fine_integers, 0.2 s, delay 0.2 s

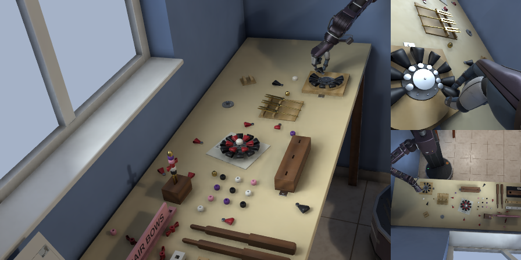R 460 -242 49, 0 0 -100, 96 29 0, 8, tips 13 24 105, 13 53 105, 5 37 59, -8 34 53, -18 34 48. Base. Camera 730 1578 1021, 13 -82 -55, -99 -6 -13
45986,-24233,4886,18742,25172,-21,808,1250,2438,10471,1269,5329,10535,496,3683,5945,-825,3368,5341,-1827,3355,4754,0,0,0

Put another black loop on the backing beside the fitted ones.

45932,-24168,3742,18745,25171,-20,0,1266,2834,10479,1287,5110,10533,487,3688,5971,-828,3370,5388,-1806,3359,4740,-5,-4,-7
